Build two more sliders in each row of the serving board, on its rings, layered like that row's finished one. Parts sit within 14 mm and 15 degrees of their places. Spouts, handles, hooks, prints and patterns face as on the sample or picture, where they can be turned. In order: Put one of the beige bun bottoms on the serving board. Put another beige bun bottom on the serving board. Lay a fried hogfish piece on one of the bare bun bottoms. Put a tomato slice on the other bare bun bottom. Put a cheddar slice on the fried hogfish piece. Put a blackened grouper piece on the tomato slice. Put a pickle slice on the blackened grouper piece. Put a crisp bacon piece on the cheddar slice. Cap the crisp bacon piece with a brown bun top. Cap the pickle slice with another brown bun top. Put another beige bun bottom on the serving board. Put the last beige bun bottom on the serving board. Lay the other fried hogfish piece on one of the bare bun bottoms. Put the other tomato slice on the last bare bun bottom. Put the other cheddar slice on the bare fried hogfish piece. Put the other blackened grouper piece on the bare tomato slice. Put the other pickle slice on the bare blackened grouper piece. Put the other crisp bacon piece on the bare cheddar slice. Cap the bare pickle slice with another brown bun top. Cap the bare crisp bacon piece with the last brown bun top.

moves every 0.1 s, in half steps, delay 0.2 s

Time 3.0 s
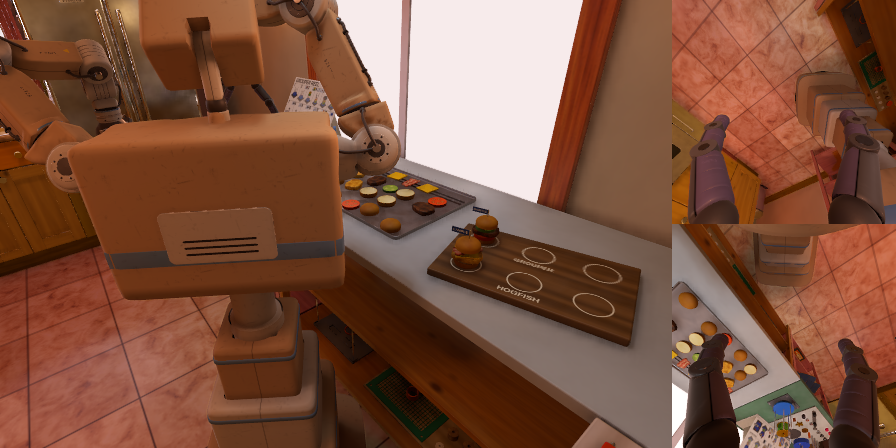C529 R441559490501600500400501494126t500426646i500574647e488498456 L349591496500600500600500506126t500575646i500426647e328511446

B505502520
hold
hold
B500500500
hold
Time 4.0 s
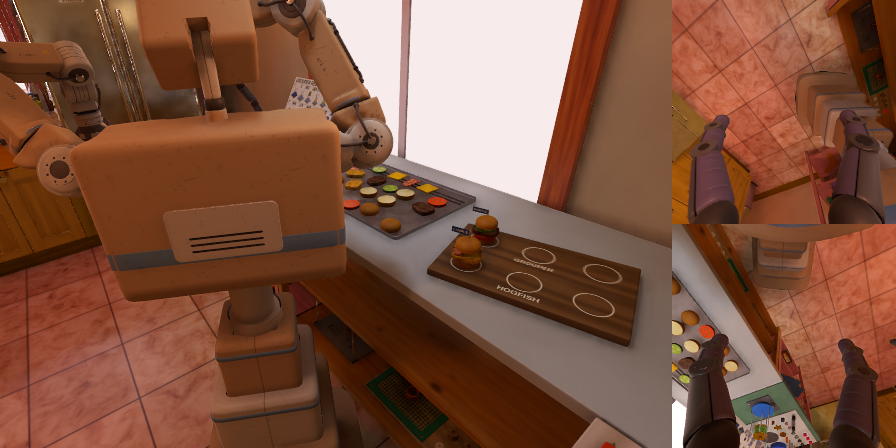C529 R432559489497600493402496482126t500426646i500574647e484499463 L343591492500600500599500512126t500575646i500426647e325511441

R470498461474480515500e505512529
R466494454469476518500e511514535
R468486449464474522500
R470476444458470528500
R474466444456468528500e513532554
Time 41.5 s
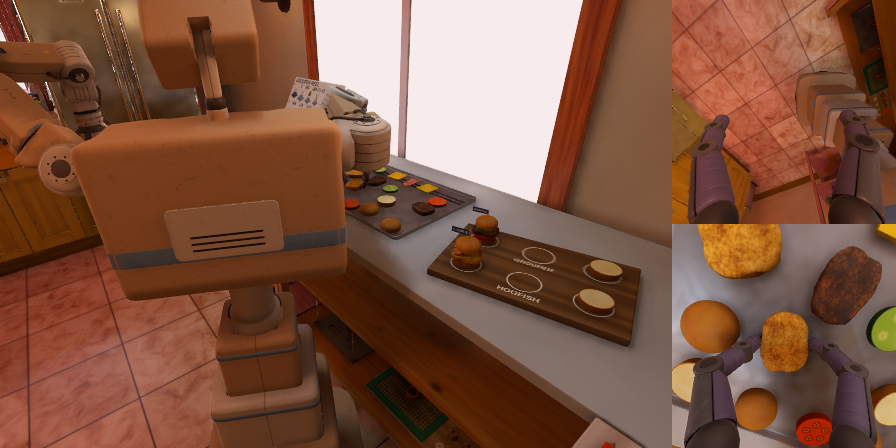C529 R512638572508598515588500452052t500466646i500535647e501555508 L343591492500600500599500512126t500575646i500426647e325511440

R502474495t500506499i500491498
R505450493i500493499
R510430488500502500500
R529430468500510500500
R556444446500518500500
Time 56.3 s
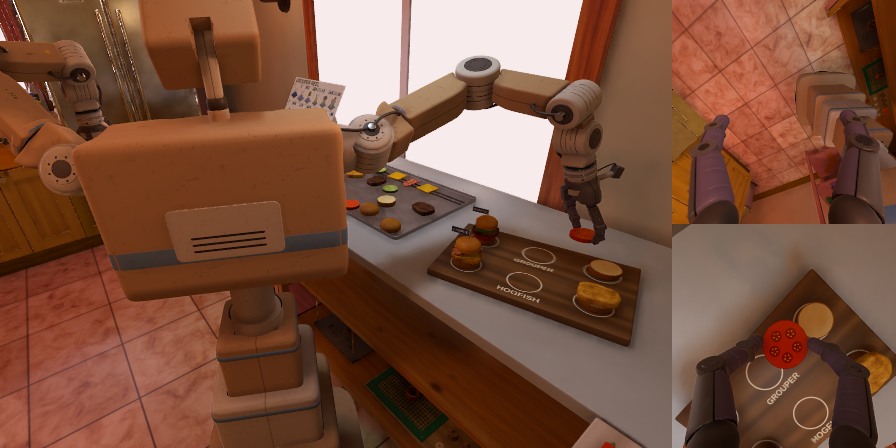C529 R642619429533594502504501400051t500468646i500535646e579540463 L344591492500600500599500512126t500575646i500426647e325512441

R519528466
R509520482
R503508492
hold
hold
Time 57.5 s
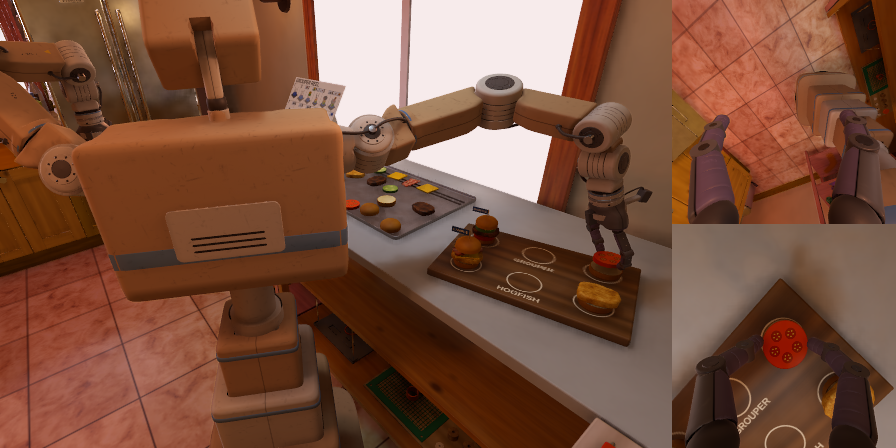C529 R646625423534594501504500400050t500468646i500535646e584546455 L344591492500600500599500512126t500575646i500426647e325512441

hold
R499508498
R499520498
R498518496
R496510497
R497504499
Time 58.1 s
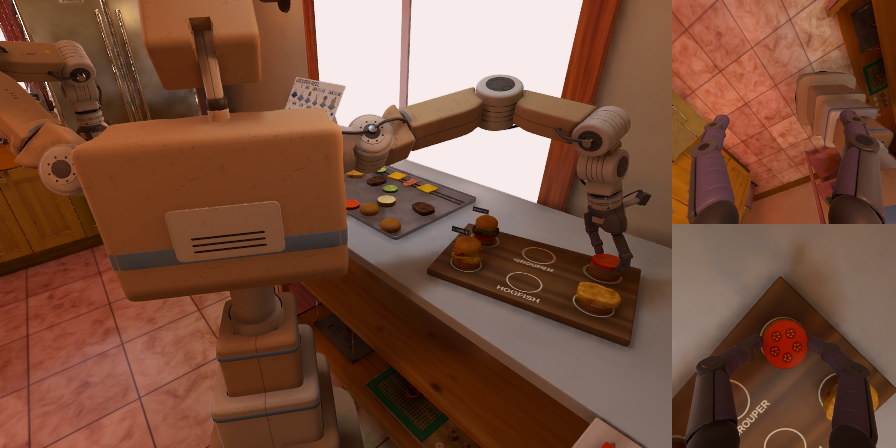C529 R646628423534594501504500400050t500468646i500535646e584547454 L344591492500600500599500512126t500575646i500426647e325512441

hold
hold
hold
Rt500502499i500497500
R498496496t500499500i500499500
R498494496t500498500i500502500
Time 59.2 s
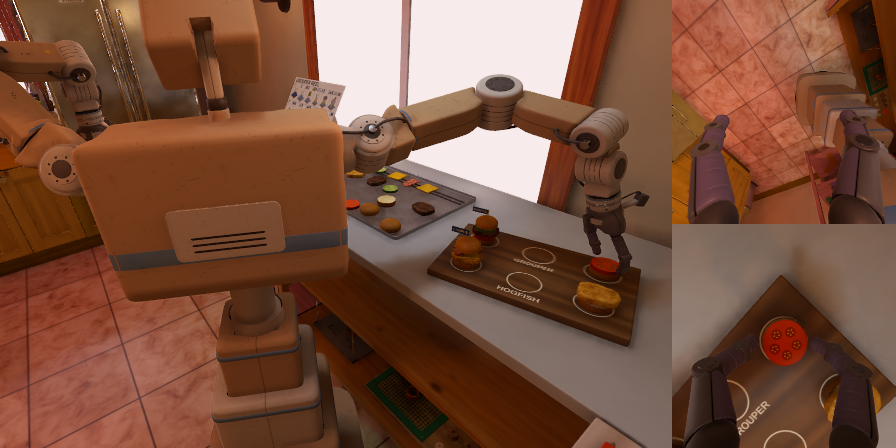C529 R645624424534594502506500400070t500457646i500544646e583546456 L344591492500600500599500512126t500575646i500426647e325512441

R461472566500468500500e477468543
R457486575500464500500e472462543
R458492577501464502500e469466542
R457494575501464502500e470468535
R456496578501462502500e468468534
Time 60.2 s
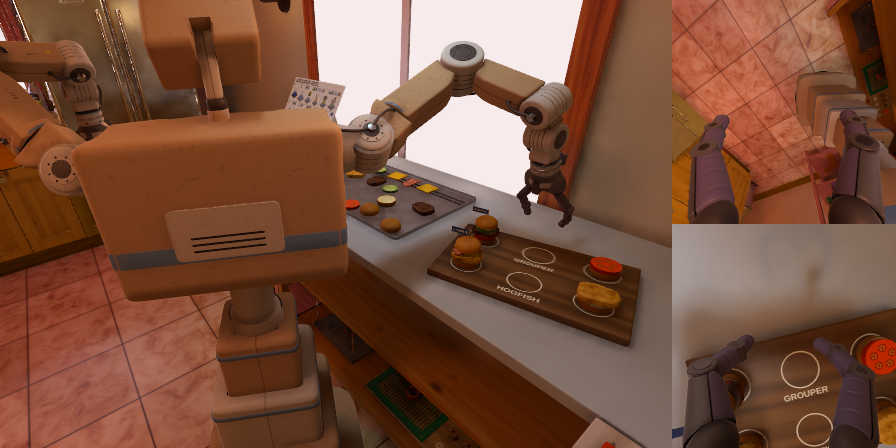C529 R623619466526594522566499425070t500457646i500543646e568531477 L344591492500600500599500512126t500575646i500426647e325511441

R456496578503462501500e466482526
R458496577502464499500e468492529
R459498579500464500500e466496530
R458500577500464500500
R458500577501464502500
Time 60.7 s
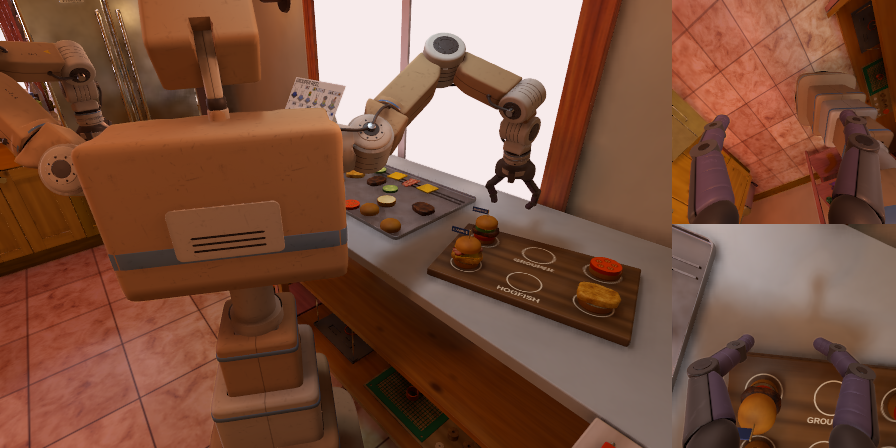C529 R613619486518594529586499450070t500457646i500543646e558528485 L344591492500600500599500512126t500575646i500426647e325511441

R457500579501462502500
R458500577500462500500
R458500577502464499500
R459500579503464501500
R459500579501462502500
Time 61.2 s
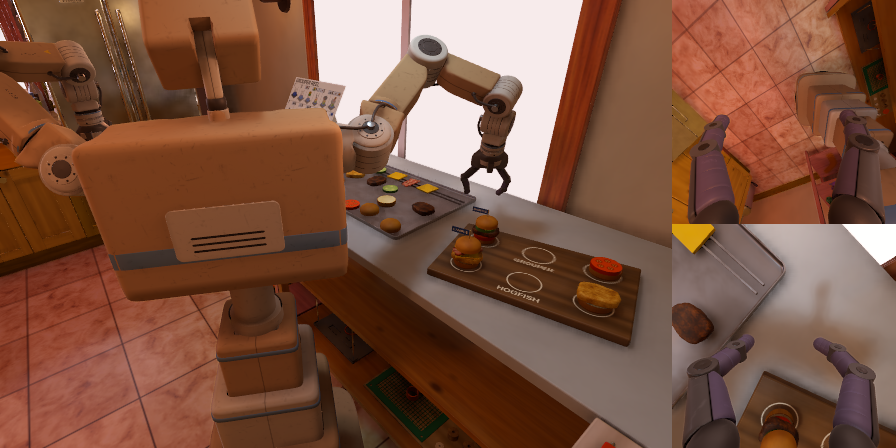C529 R601620507507594533598499482070t500457646i500543646e551529492 L344591492500600500599500512126t500575646i500426647e325512441

R458500577500464500500
R458500577502464499500
R459502579502464499500
R460502578502464499500
R459502579503462501500e507522505
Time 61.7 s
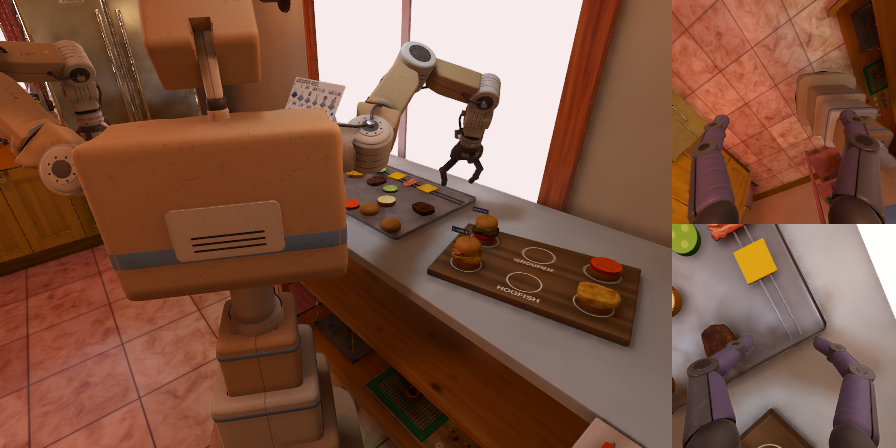C529 R590621530495594533599500517070t500457646i500543646e546533497 L344591492500600500599500512126t500575646i500426647e325512440

R459502579501464502500e514526502
R461508575500466500500e521534501
R464512567502468499500
R474518551503476501500
R483524533503486501500
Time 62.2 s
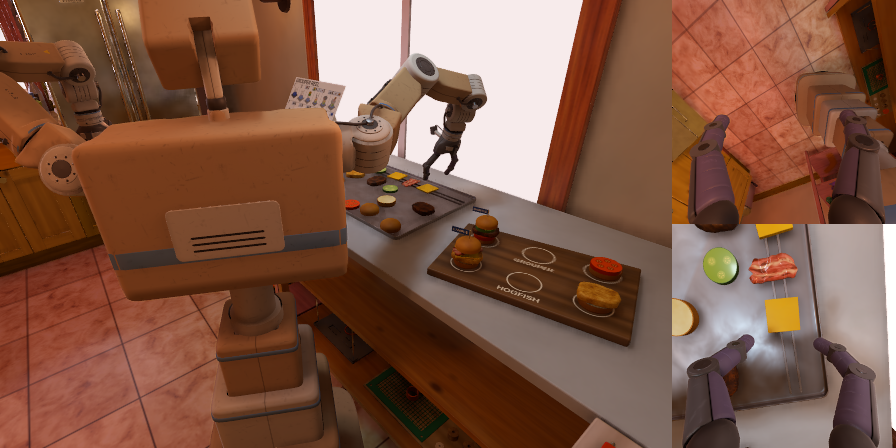C529 R579624550484594529588500548070t500457646i500543646e550541497 L344591492500600500599500512126t500575646i500426647e325512440

R493516512502494499500
R496502502502498499500
R496496497
hold
R498500496i500499500
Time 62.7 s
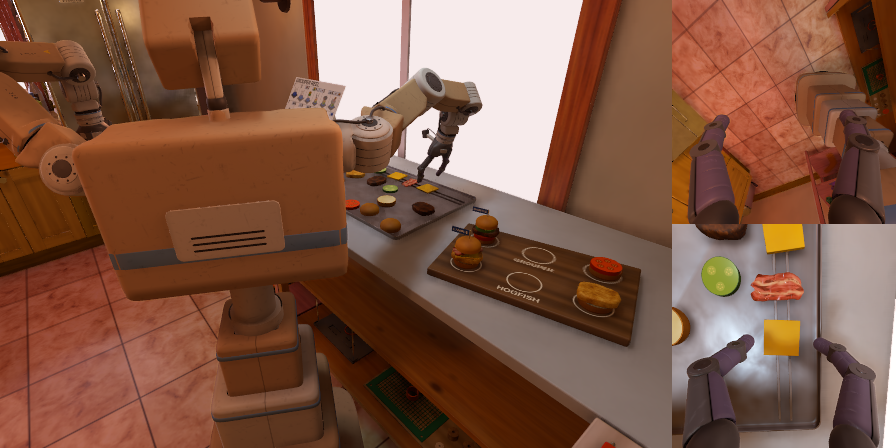C529 R576628555482594529584500554070t500457646i500543646e553547497 L344591492500600500599500512126t500575646i500426647e325512440

R496514497t500504500i500493500
R496528497t500500499i500499500
R496534497t500504500i500494500
R498532496t500499500i500502500
R498524496
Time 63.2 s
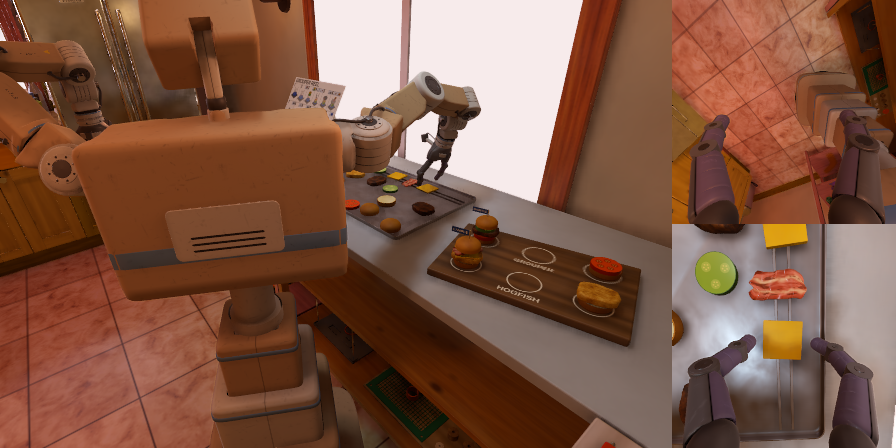C529 R576634555482594529584500554065t500458646i500540646e553551498 L344591492500600500599500512126t500575646i500426647e325512440

R498516496
R498506496
hold
hold
hold
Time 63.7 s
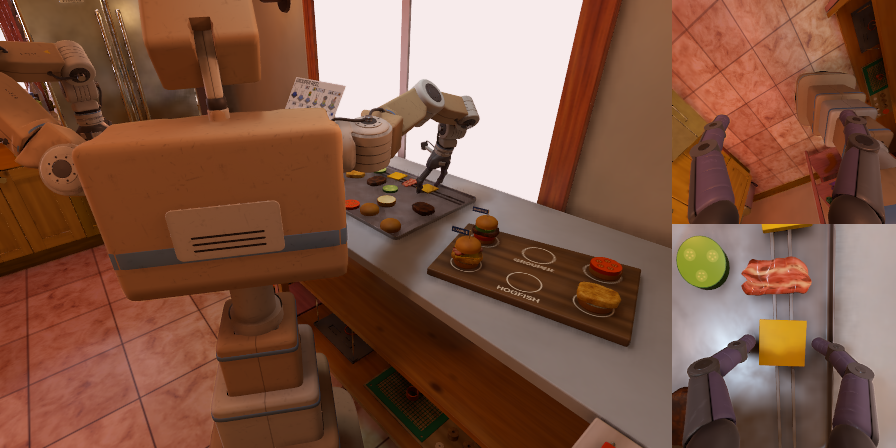C529 R576638555482594529584500554067t500458646i500541646e553554498 L344591492500600500599500512126t500575646i500426647e325512440

hold
Rt500505500i500495500
hold
Rt500505500i500495500
Rt500505500i500495500
Rt500502500i500498500
Rt500505499i500493499
Rt500502500i500498500
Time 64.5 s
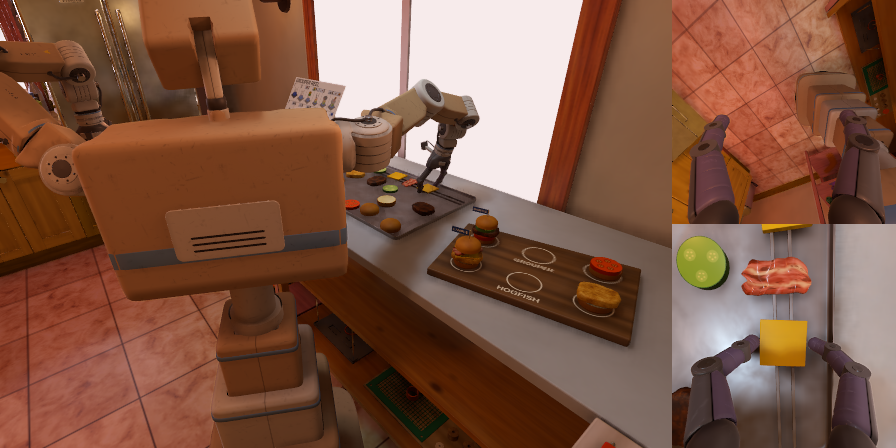C529 R576638555482594529584500554055t500464646i500536646e553554498 L344591492500600500599500512126t500575646i500426647e325512440

Rt500505499i500493499
R498490496
R498476496t500505499i500493499
R497456495i500493499
R497436490500502500500
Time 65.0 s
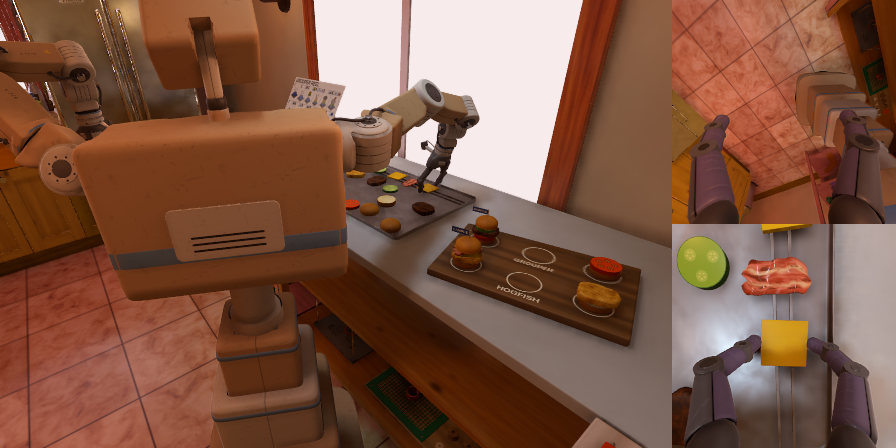C529 R576637555482594529584500554052t500466646i500534646e553553498 L344591492500600500599500512126t500575646i500426647e325512440

R503430474500510500500
R509436451500522500500
R515448432500532500500e456430502
R519464426500536500500
R518474424498536501500
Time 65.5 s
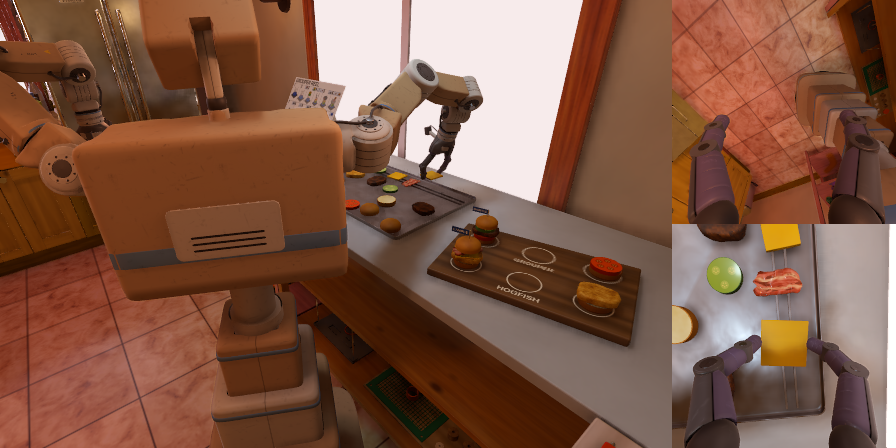C529 R578621548485594532590499544052t500466646i500534646e545536498 L344591492500600500599500512126t500575646i500426647e325511440

R521478425498538501500e479456488
R520478423498538501500e485454483
R518478424498536501500e488464484
R520478423498536501500e488472488
R521478425498538501500e490476489
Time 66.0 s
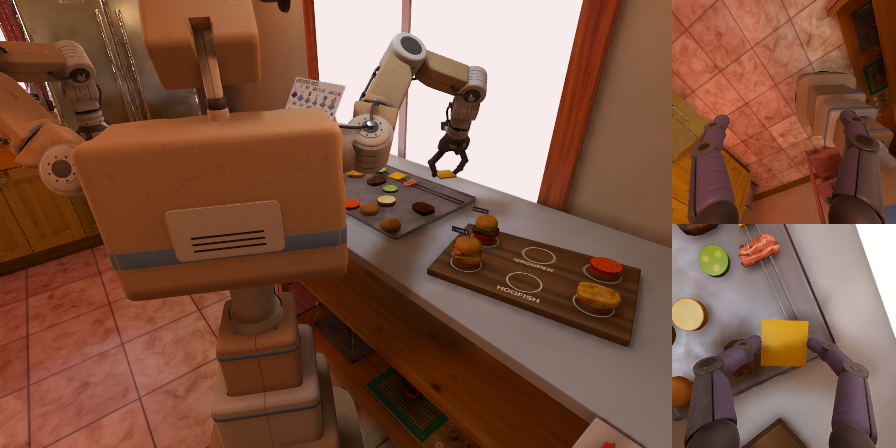C529 R584615529496594535599500510052t500466646i500534646e540524495 L344591492500600500599500512126t500575646i500426647e325512440

R520476428498538501500e492476488
R519478426497536499500e493478486
R520478428497536499500
R522478427498536501500
R522476427500536500500
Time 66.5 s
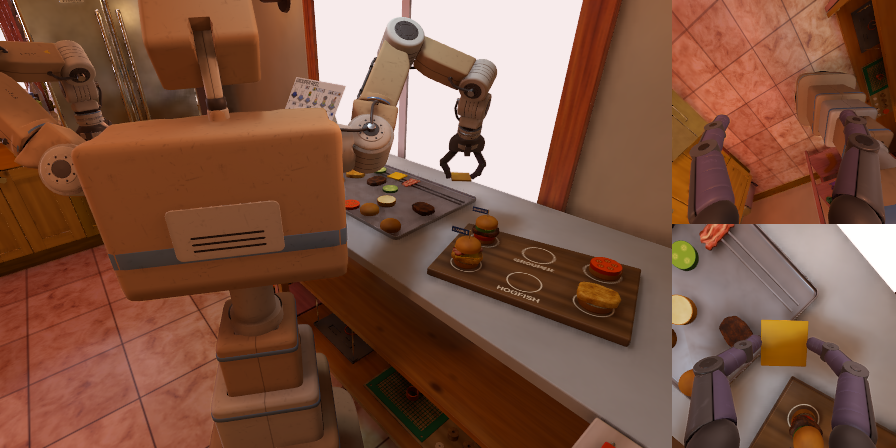C529 R590610509509594534597500475052t500466646i500534646e538517491 L344591492500600500599500512126t500575646i500426647e325512440

R521478425500538500500
R520478428498536501500
R520478428498536501500
R522484427500538500500
R522490427500538500500
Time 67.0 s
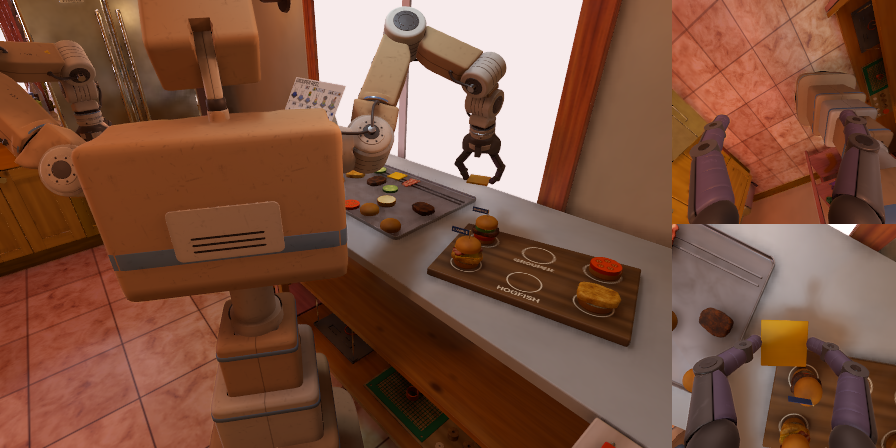C529 R597603487520594528580500441052t500466646i500534646e540513486 L344591492500600500599500512126t500575646i500426647e325512440

R522494427498536501500e517492485
R522496427498536501500e519494484
R522498427500536500500e520498486
R520500428499538498500e522502487
R521504429497538499500e523504488
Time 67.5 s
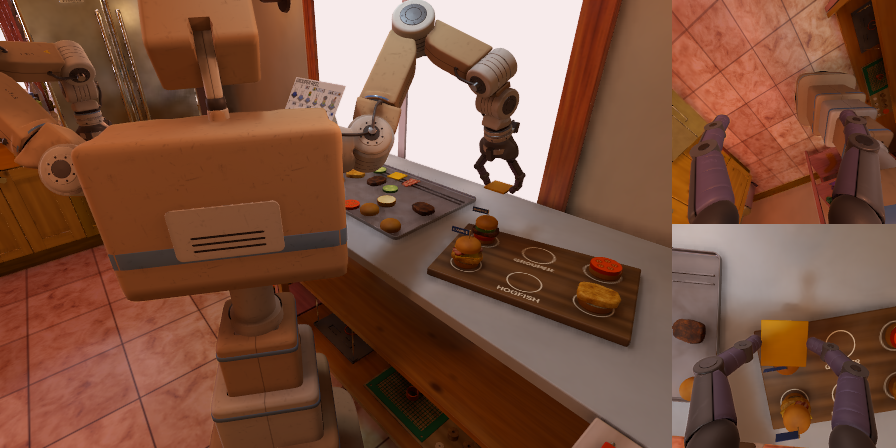C529 R603602469527594521558501419052t500466646i500534646e546511481 L344591492500600500599500512126t500575646i500426647e325512441

R523508429498538501500
R523510429500536500500
R522512427500536500500
R522514427500536500500
R522514427499538498500
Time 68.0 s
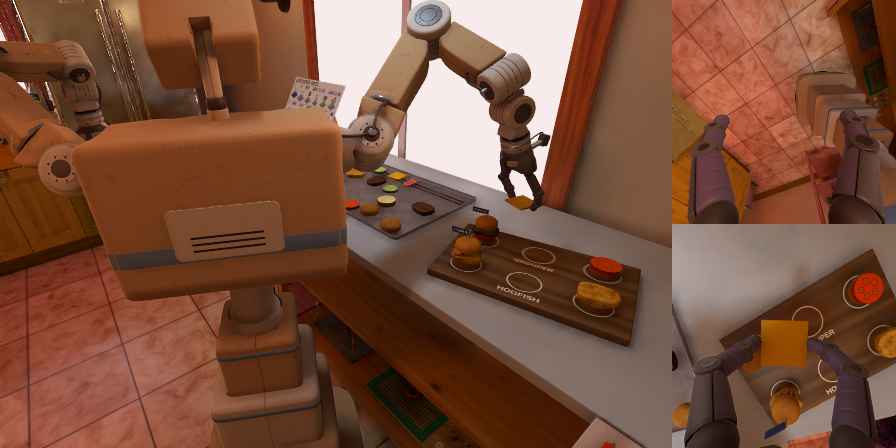C529 R610605448533594509523501403052t500466646i500534646e554513476 L344591492500600500599500512126t500575646i500426647e325511441

R521514429499538498500
R523514429500538500500e536526482
R523512429498536501500
R523512429497536499500
R522514427499536498500
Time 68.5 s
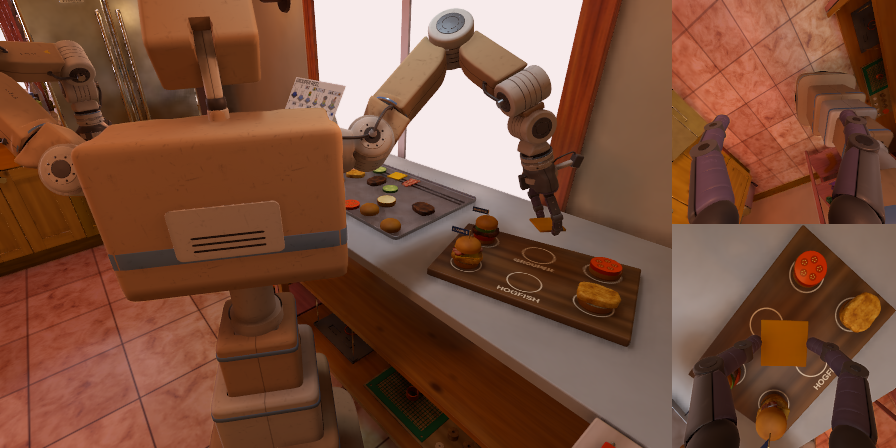C529 R616610428533594497488501401052t500466646i500534646e565519469 L344591492500600500599500512126t500575646i500426647e325512441

R522514427500536500500
R522514427500538500500
R523514429499536498500
R522518431499534498500
R519522439499532498500e529536472
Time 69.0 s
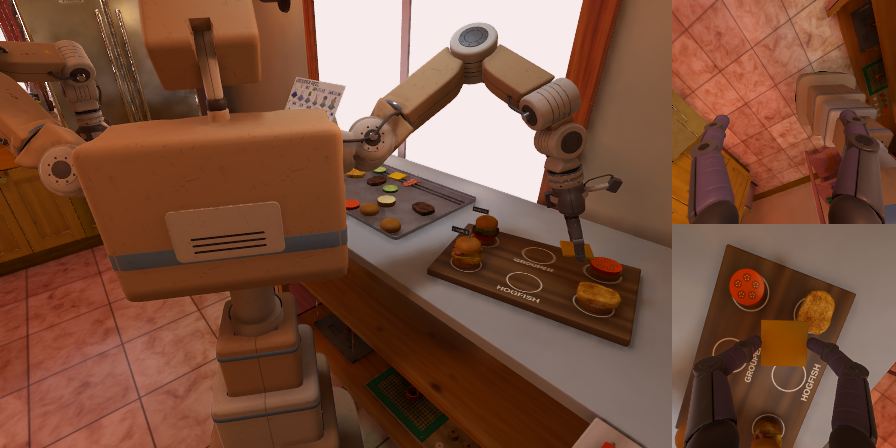C529 R622614408530594485455501411052t500466646i500534646e574525460 L344591492500600500599500512126t500575646i500426647e325512441

R513528454499524498500e528546484
R508530471500514500500e521540492
R503522483500508500500
hold
hold
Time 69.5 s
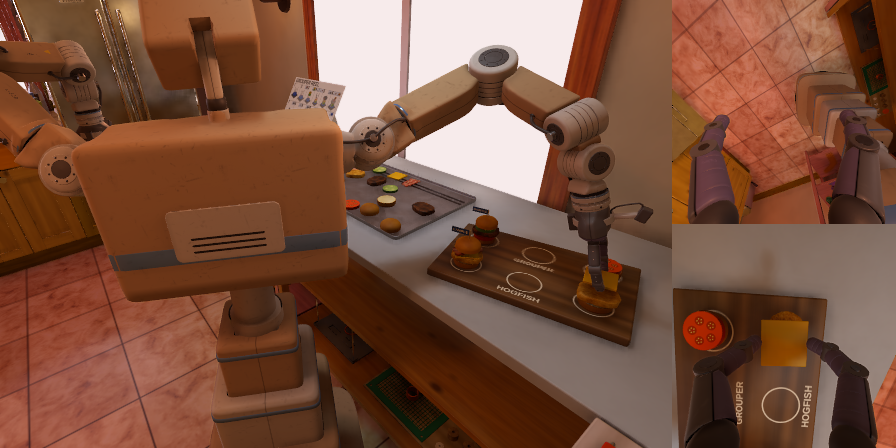C529 R626622398526594480438500421052t500466646i500534646e581535454 L344591492500600500599500512126t500575646i500426647e325512441

R497498499
R499498498
hold
R499500498
R499510498
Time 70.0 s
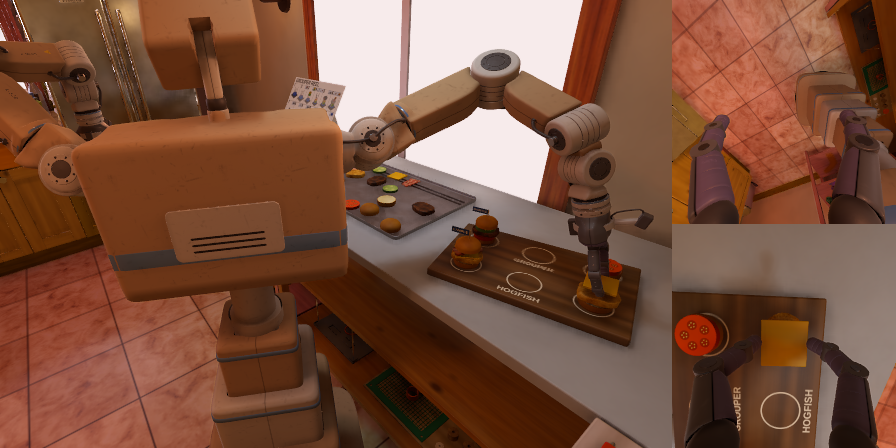C529 R626622398527594479438500421052t500466646i500534646e581535454 L344591492500600500599500512126t500575646i500426647e325512441

R499518498
R498516496
R496512497
hold
hold
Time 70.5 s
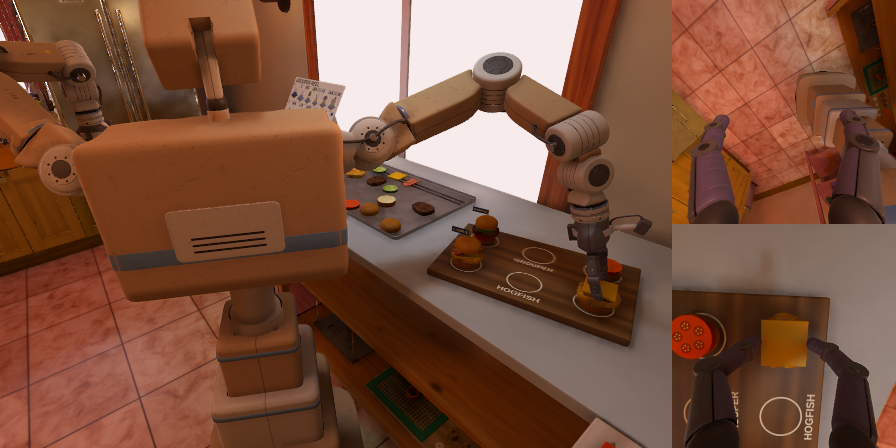C529 R626626398527594479438500421052t500466646i500534646e582537454 L344591492500600500599500512126t500575646i500426647e325512441

hold
R499496498t500503499i500494499
Rt500501500i500498500
R499494498t500499500i500501500
R499492498t500497500i500503500
R496478502t500495500i500505500
R493462508t500493500i500507500
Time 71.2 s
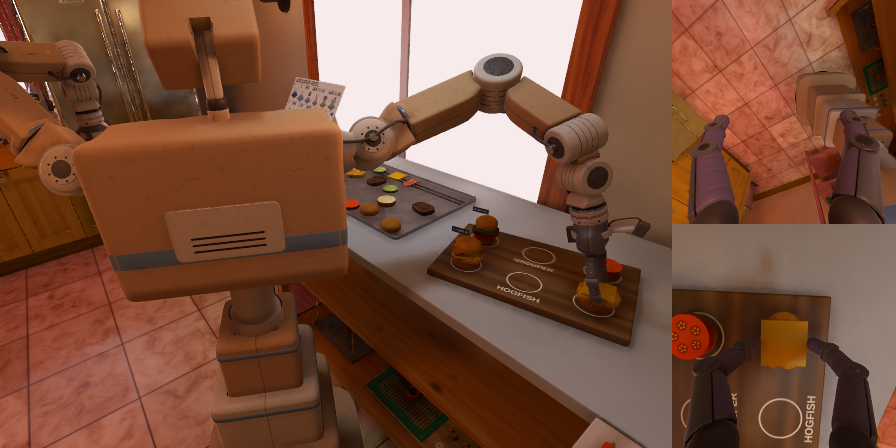C529 R626626398527594479438500421054t500465646i500535646e581537454 L344591492500600500599500512126t500575646i500426647e325512441

R481448529500504500500t500495500i500505500
R469444555500508500500
R459450579500510500500
R453462590500510500500
R450470592501510502500
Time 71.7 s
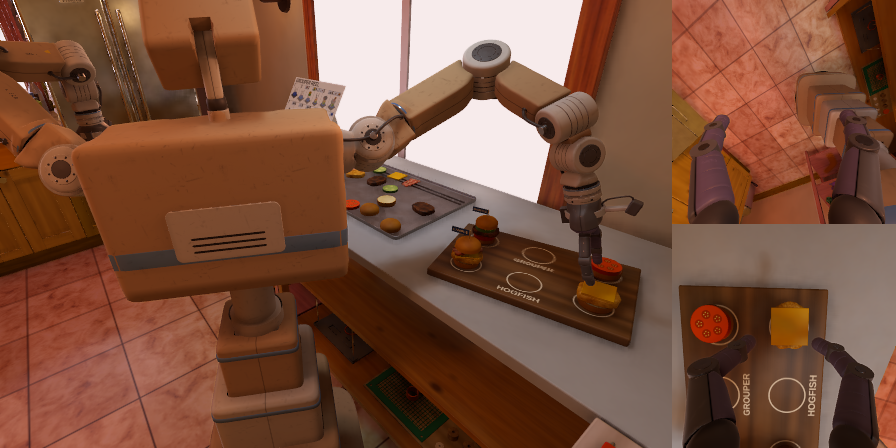C529 R621615407527594478435501424066t500458646i500541646e573527466 L344591492500600500599500512126t500575646i500426647e325512441

R448472593501510502500
R450472594501510502500
R450472596501512502500
R449472595501512502500
R449472595501512502500e404486545
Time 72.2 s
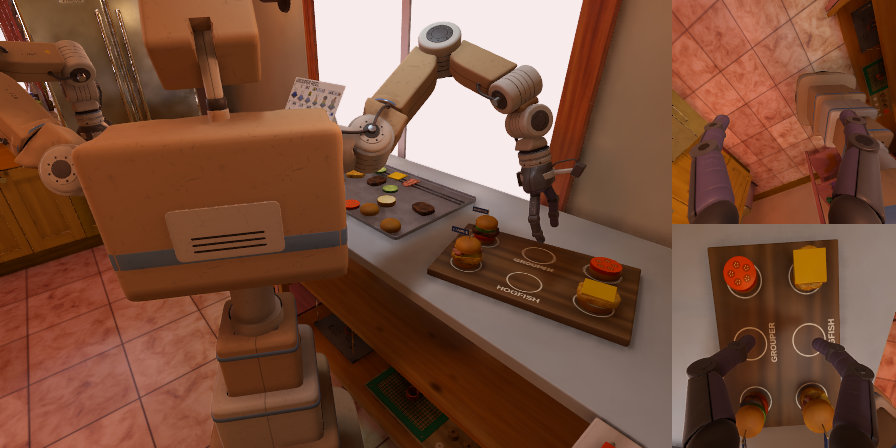C529 R608608433525594476429501430067t500458646i500541646e551521486 L344591492500600500599500512126t500575646i500426647e325512441

R449476595501510502500e408488535
R450482594501510502500e412496530
R451488596501510502500e421500521
R452492597501512502500
R450494598501512502500
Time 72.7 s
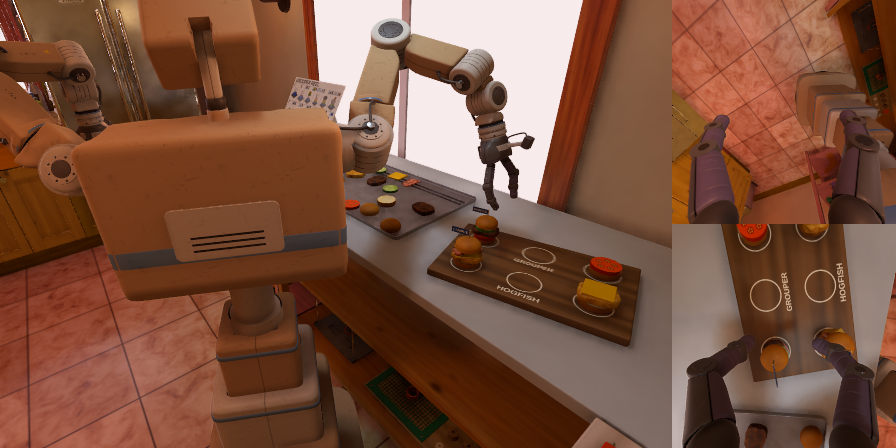C529 R594602459522594473422500438067t500458646i500541646e526520496 L344591492500600500599500512126t500575646i500426647e325512441

R450500594503510501500
R451510596502510499500
R452522593500510500500
R456536587501510502500
R458548586503510501500
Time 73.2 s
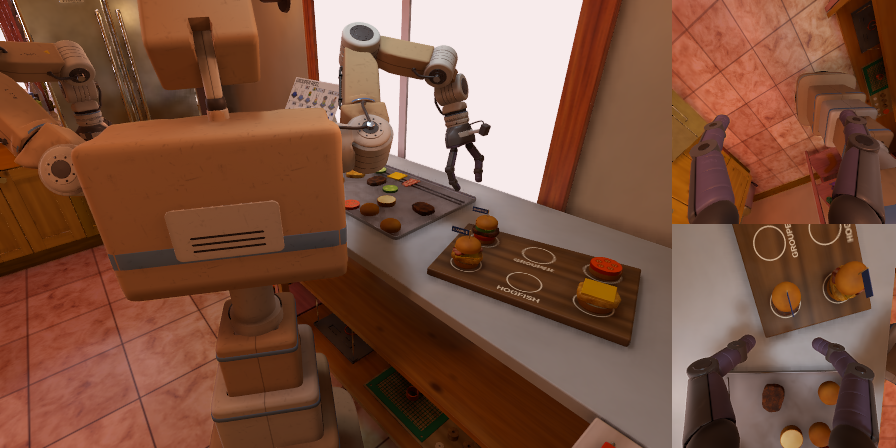C529 R579604488519594470416500446067t500458646i500541646e512522499 L343591492500600500599500512126t500575646i500426647e325512440

R459554583503510501500
R458556581503510501500
R461556575503510501500
R465558569503508501500
R478550546503506501500
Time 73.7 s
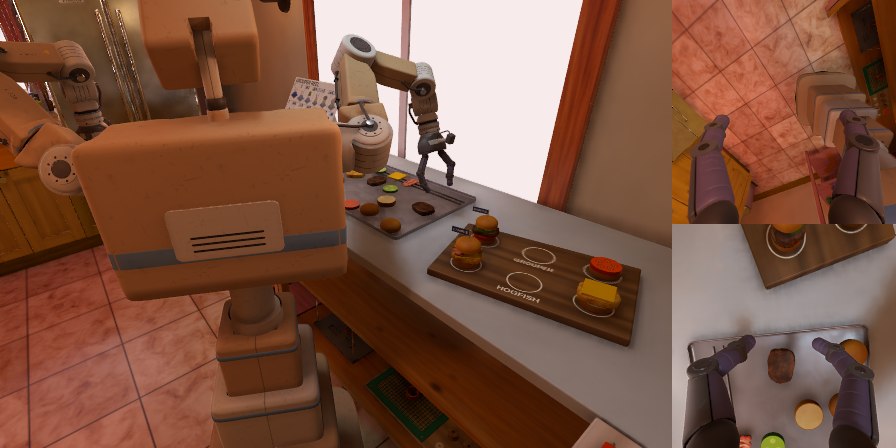C529 R567619511516594469411500455067t500458646i500541646e512529503 L343591492500600500599500512126t500575646i500426647e325512440

R488538526
R494522510
hold
hold
hold
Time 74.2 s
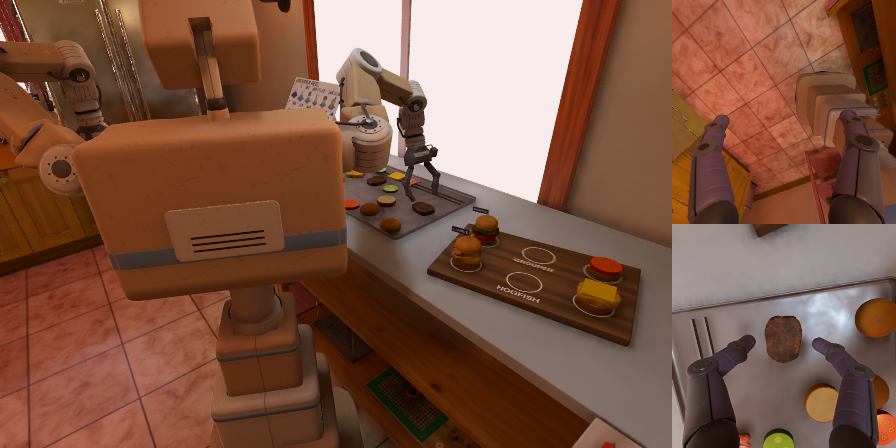C529 R564628518515594469410500457067t500458646i500541646e515535505 L344591492500600500599500512126t500575646i500426647e325512440

hold
hold
R504498498
hold
hold
hold
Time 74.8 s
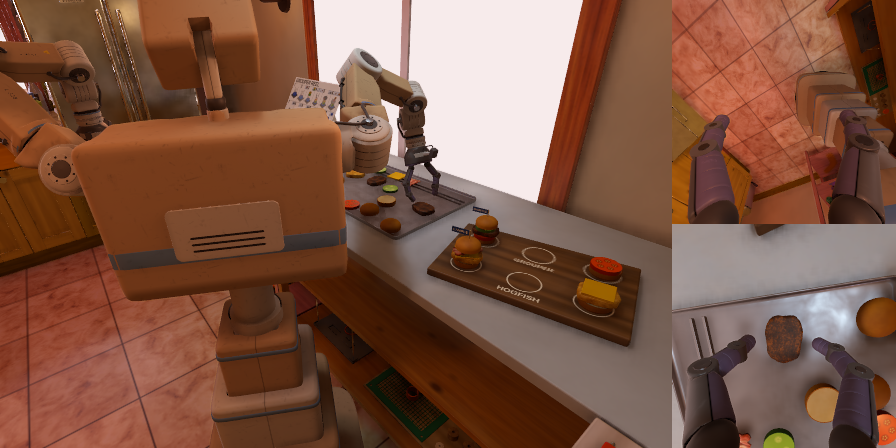C529 R564628519515594469410500457067t500458646i500541646e515535505 L344591492500600500599500512126t500575646i500426647e325512440

R498514496500494500500
R497530495500490500500
R497536495500492500500
R499534498
R502526499
R501518497
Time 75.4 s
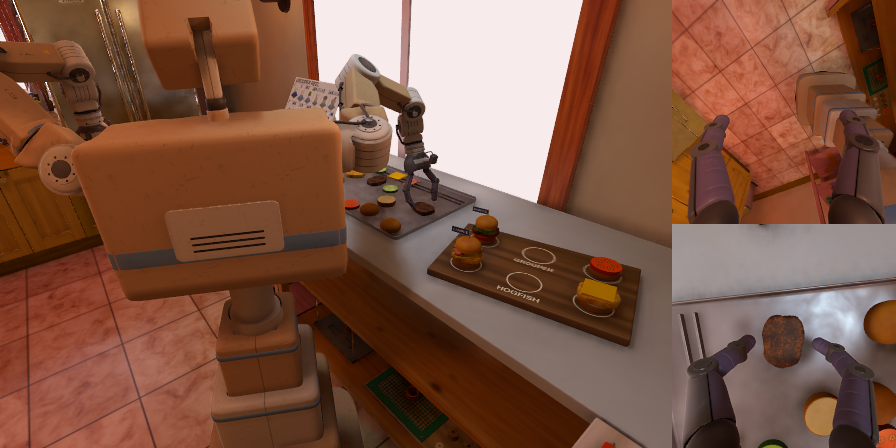C529 R564635518516594470412500452067t500458646i500541646e514540507 L344591492500600500599500512126t500575646i500426647e325512440

R501508497
hold
hold
Rt500505500i500495500
hold
Rt500505500i500495500
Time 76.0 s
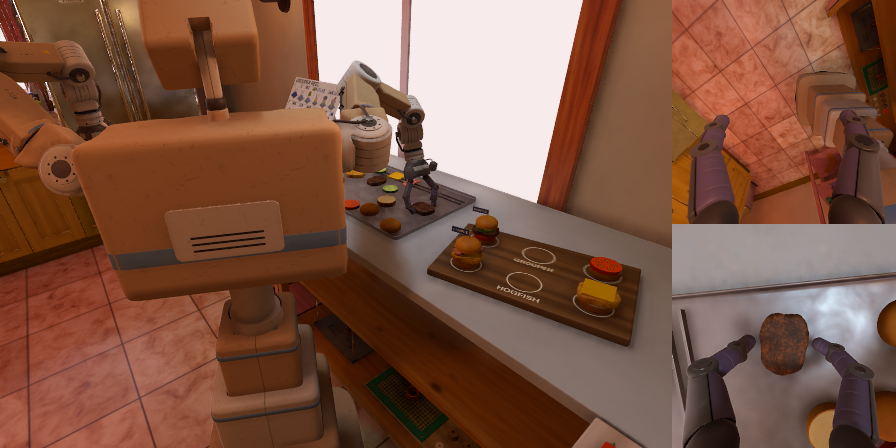C529 R564638518516594470412500452067t500458646i500541646e514542507 L344591492500600500599500512126t500575646i500426647e325512440

Rt500505500i500495500
Rt500505500i500495500
Rt500505500i500495500
Rt500501500i500499500
Rt500504499i500493499
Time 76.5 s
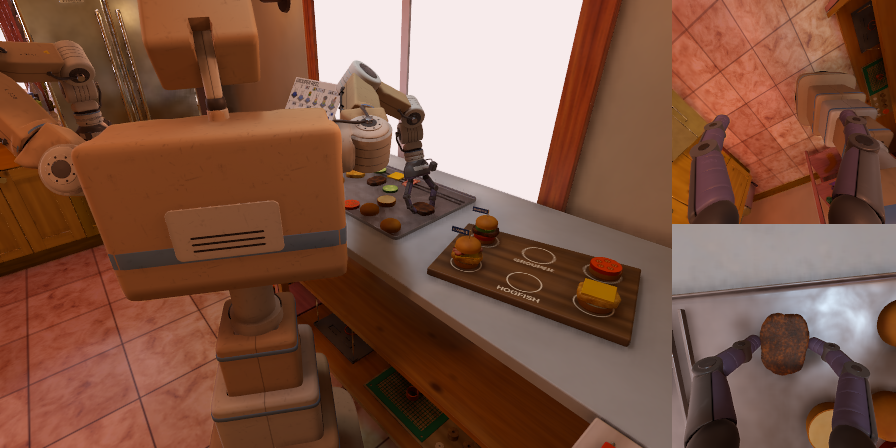C529 R564638518516594470412500452052t500466646i500535647e514542507 L344591492500600500599500512126t500575646i500426647e325512440

R499496498i500492499
R499484498t500505499i500491499e503486496
R500466496
R505442491t500506500
R511424486500498500500
R528420466500496500500t500506499
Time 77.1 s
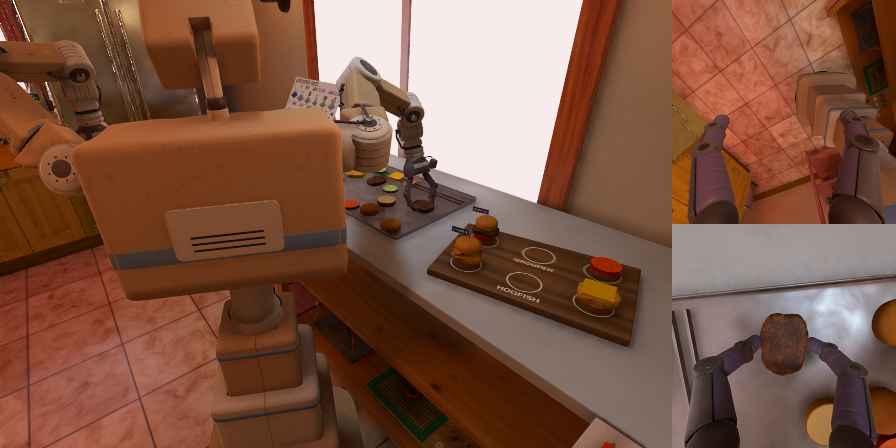C529 R564634518516594470412500452050t500466646i500533647e514537506 L344591492500600500599500512126t500575646i500426647e325511440

R546424444500494500500
R558436431500492500500
R563442424498490501500
R566444421497490499500
R565448423499492498500
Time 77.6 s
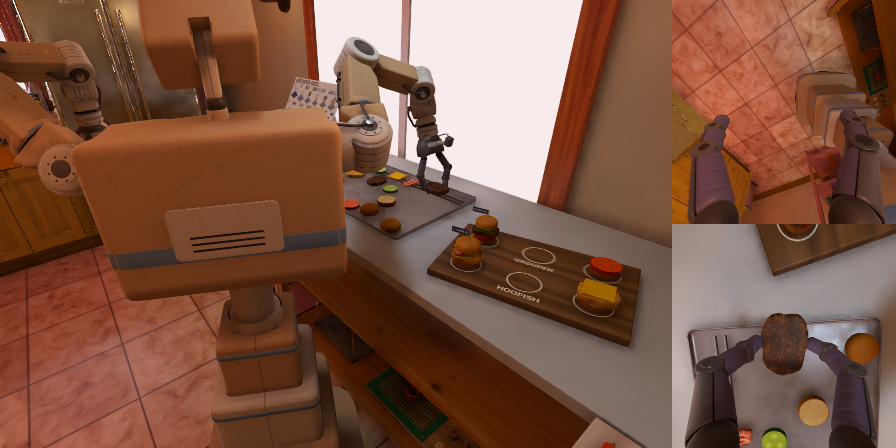C529 R575614506518594472415500447049t500468646i500533647e515526501 L344591492500600500599500512126t500575646i500426647e325511440

R566454421499492498500
R567462420500490500500
R569476419498490501500
R571490414497490499500e561498488
R573500413499490498500
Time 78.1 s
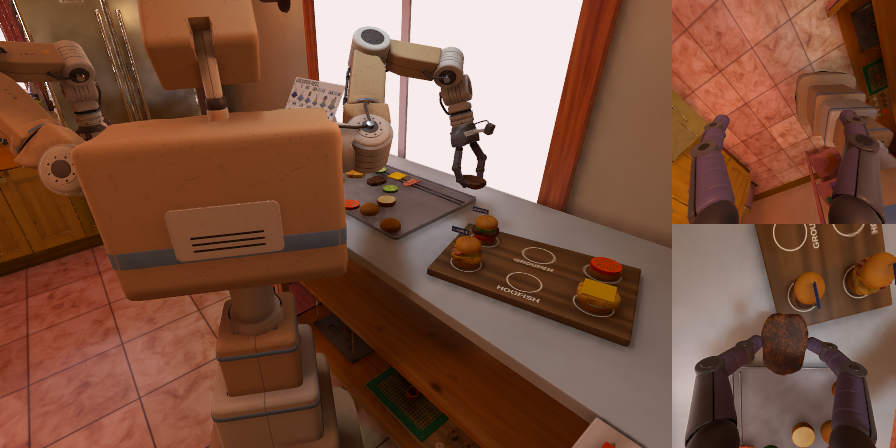C529 R595602482520594473420500439049t500468646i500533647e526522498 L344591492500600500599500512126t500575646i500426647e325512440

R573506413499488498500
R572514415499488498500
R570520416499490498500
R571522414502490499500
R570524416502490499500
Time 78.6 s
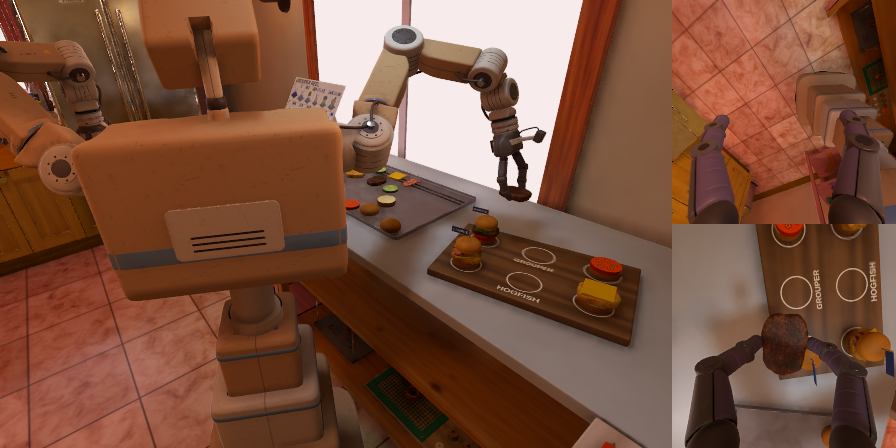C529 R613605462523594475426500432049t500468646i500533647e547525492 L344591492500600500599500512126t500575646i500426647e325511441

R570524416499490498500
R570524416499490498500
R568522417501490497500
R567524418501490497500
R561530425501490497500
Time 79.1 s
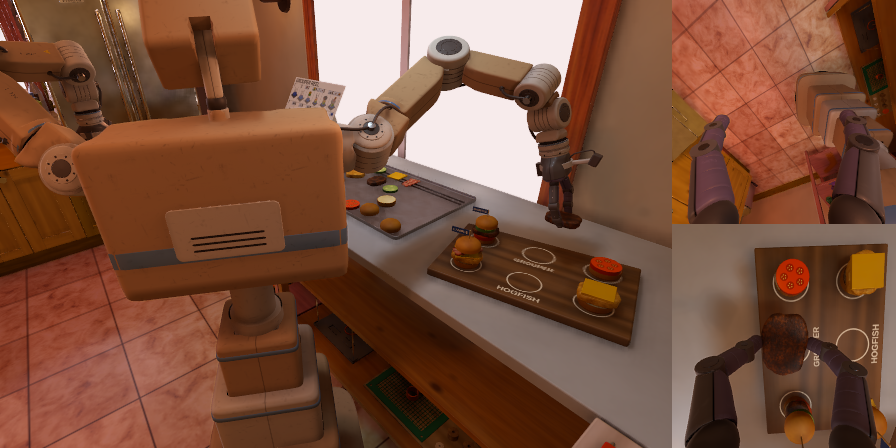C529 R632612439524594477433499426049t500468646i500533647e569531476 L344591492500600500599500512126t500575646i500426647e325511441

R550532439501492497500
R535532458
R518528478501496497500
R506514490499498498500
hold
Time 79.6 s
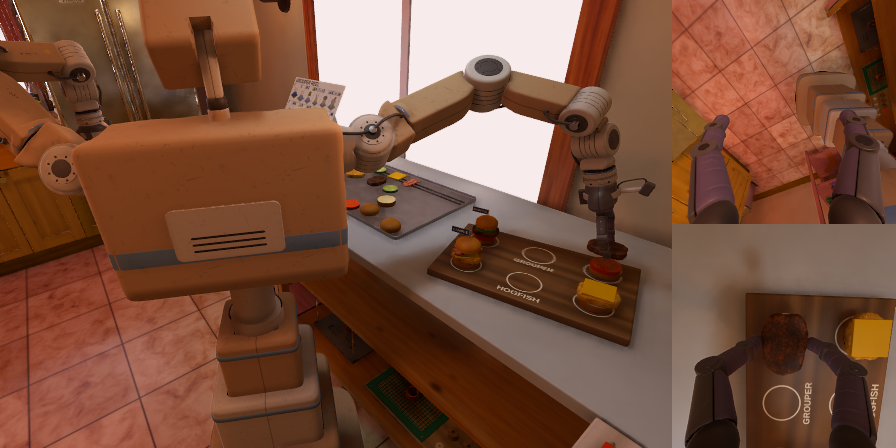C529 R646622423526594479438500422049t500468646i500533647e580540461 L344591492500600500599500512126t500575646i500426647e325511441

hold
R498496501
R498498501
R497508499502498499500
R496518497502496499500
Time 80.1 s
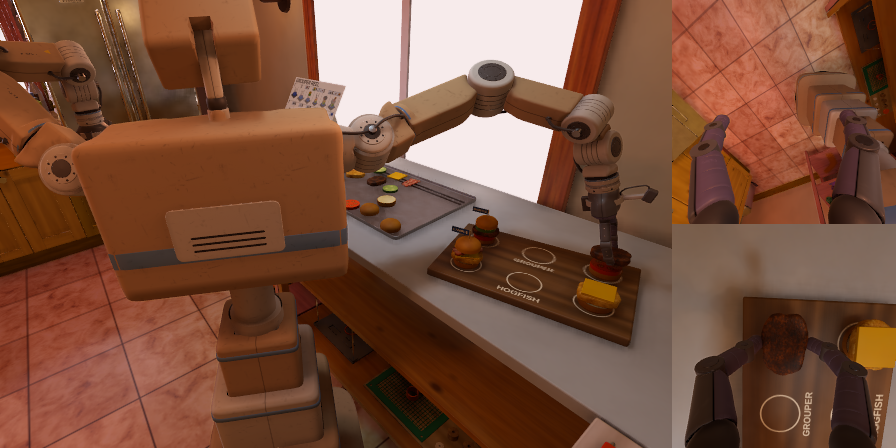C529 R646623423527594479438500421049t500468646i500533647e580540461 L344591492500600500599500512126t500575646i500426647e325511441

R498518496
R499510498
R499504498
hold
hold
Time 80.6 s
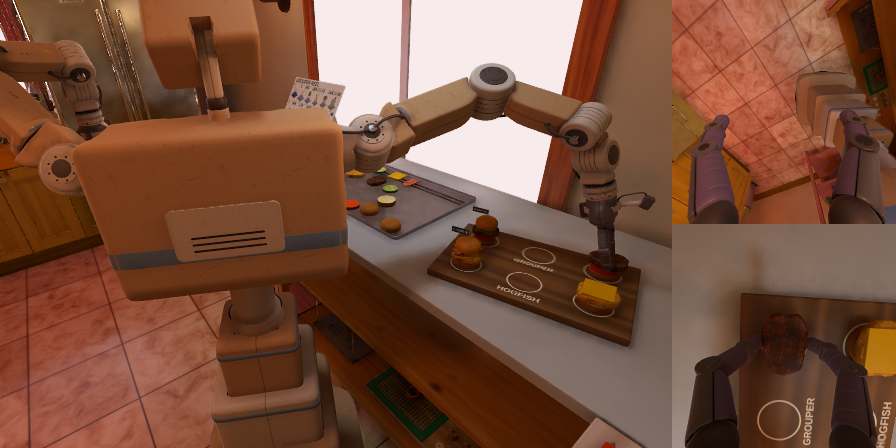C529 R646627423527594480440500420049t500468646i500533647e581542461 L344591492500600500599500512126t500575646i500426647e325511441

Rt500503500i500494499
R499496498t500501500i500498500
R499494498t500499500i500501500
R497492499t500497500i500504500
R496478500t500495500i500505500
R493460504t500491500i500508500
R481444520500496500500t500493500i500506500
